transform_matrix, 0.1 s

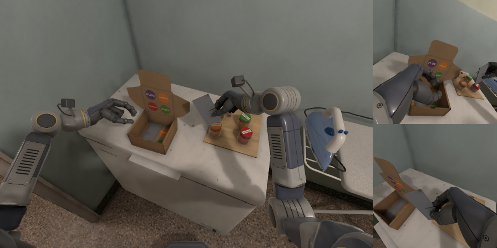R 543 -101 213, 2 60 -80, 99 -10 -5, 0, tips 15 40 124, 23 53 126, 6 53 125, -10 42 56, -22 42 51. L 531 199 205, 0 -85 -53, -99 6 -9, 20, tips 15 -29 124, 24 -64 125, 6 -65 125, -10 -40 66, -22 -39 60. Base. Head 0 49. Camera 111 1 658, 65 0 -76, 0 -100 0
right matrix: 0.112 0.994 0.016 0.543 0.796 -0.099 0.597 -0.101 0.595 -0.055 -0.802 0.213; gripper: 0.000; thumb: 0.015 0.040 0.124; index: 0.023 0.053 0.126; middle: 0.006 0.053 0.125; ring: -0.010 0.042 0.056; little: -0.022 0.042 0.051
left matrix: -0.111 -0.994 -0.001 0.531 -0.524 0.059 -0.850 0.199 0.845 -0.094 -0.527 0.205; gripper: 0.020; thumb: 0.015 -0.029 0.124; index: 0.024 -0.064 0.125; middle: 0.006 -0.065 0.125; ring: -0.010 -0.040 0.066; little: -0.022 -0.039 0.060
base: 0.000 0.000 0.000
head: 0.001 0.863

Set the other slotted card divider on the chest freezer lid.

right matrix: 0.085 0.996 0.012 0.532 0.696 -0.068 0.715 -0.065 0.713 -0.052 -0.699 0.210; thumb: 0.017 0.060 0.115; index: 0.021 0.042 0.121; middle: 0.005 0.045 0.120; little: -0.021 0.041 0.052
left matrix: -0.081 -0.997 -0.004 0.525 -0.448 0.040 -0.893 0.181 0.890 -0.071 -0.450 0.205; little: -0.021 -0.039 0.060
head: 0.002 0.861
